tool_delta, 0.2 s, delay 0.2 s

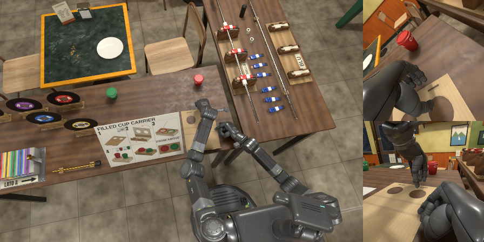R 217 1346 461, -74 66 15, -13 -36 92, 0, tips 21 44 80, 17 48 124, 6 43 75, -10 40 66, -22 39 60. L 146 1325 577, 0 100 0, 16 0 -99, 42, tips 15 -19 125, 21 -76 126, 4 -75 125, -12 -76 122, -28 -78 109. Base. Camera 1357, 1 93 36, 100 -1 0

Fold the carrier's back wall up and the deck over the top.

R496496505501499500500t501500500i499501500m500500500r500500500l500500500 L503498508500500503501t500500500r500500500l500500500 B500500500
